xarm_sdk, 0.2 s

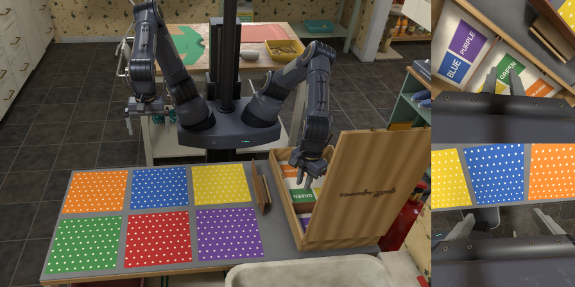R 398 -323 221, 0 0 -100, 0 -100 0, 110. L 583 175 108, 0 0 -100, -85 -52 0, 22. Base. Camera 1396 -219 946, -78 10 -62, 11 99 2
right.set_servo_cartesian([397.6, -323.4, 220.7, -180.0, 0.1, 0.0])
right.set_gripper_position(850)
left.set_servo_cartesian([583.2, 174.5, 107.8, -179.9, 0.1, -58.4])
left.set_gripper_position(168)
base.move(0.0, 0.0, 0.0)

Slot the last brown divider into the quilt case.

right.set_servo_cartesian([397.7, -323.4, 220.7, -180.0, 0.0, 0.0])
left.set_servo_cartesian([571.1, 153.2, 108.1, -179.9, 0.1, -49.4])
base.move(-0.1, -0.1, 0.0)
